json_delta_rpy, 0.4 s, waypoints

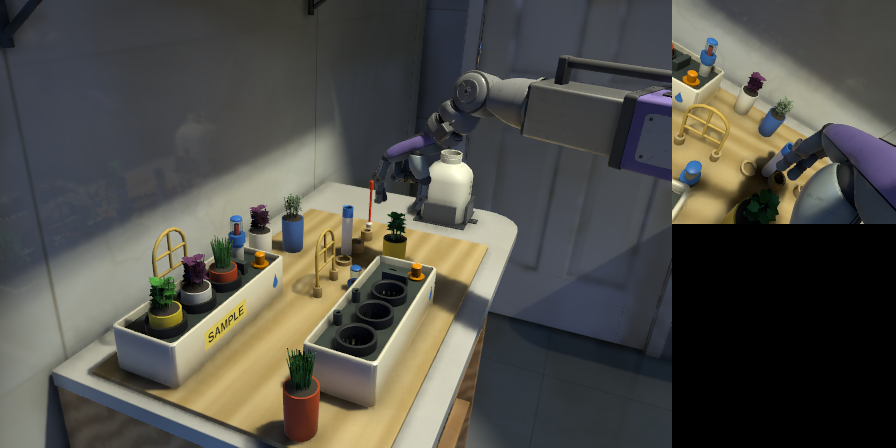R 749 -19 153, -1 9 -100, 99 11 0, 55, tips 15 13 122, 24 83 123, 6 83 123, -8 32 79, -18 32 70. Camera 230 766 519, 59 -70 -41, -75 -66 3

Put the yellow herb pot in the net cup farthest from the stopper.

{"arm": {"position": {"x": -0.6, "y": 0.5, "z": -74.0}, "rotation": {"roll": 0.0, "pitch": 0.1, "yaw": 0.5}, "thumb": {"thumb_x": 0.3, "thumb_y": -0.5, "thumb_z": 0.0}, "index": {"index_x": 0.0, "index_y": 0.2, "index_z": 0.0}, "middle": {"middle_x": 0.0, "middle_y": 0.4, "middle_z": 0.0}, "ring": {"ring_x": 0.1, "ring_y": 0.1, "ring_z": -0.5}, "little": {"little_x": 0.2, "little_y": 0.2, "little_z": 0.6}}}
